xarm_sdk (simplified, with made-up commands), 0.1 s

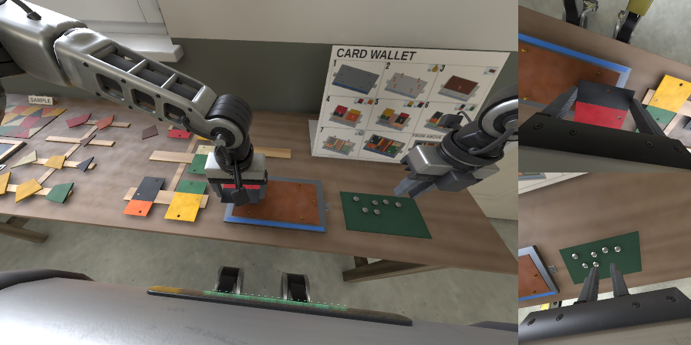R 338 -308 92, 0 0 -100, -2 -100 0, 21. L 316 72 62, 0 1 -100, -6 100 1, 93. Base. Head 5 54. Camera 113 7 433, 58 6 -81, 10 -100 0
right.set_servo_cartesian([337.6, -307.6, 92.1, -179.9, -0.1, -1.0])
right.set_gripper_position(165)
left.set_servo_cartesian([316.4, 71.7, 61.7, 179.7, -0.1, -176.8])
left.set_gripper_position(719)
base.move(0.0, 0.0, 0.0)
head.move(5.5, 54.0)

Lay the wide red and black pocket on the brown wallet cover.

right.set_servo_cartesian([337.6, -307.7, 92.1, -179.9, -0.1, -1.0])
left.set_servo_cartesian([302.7, 51.2, 54.4, 180.2, 0.0, -180.3])
left.set_gripper_position(681)
base.move(0.0, -0.1, 0.0)
head.move(5.3, 53.9)
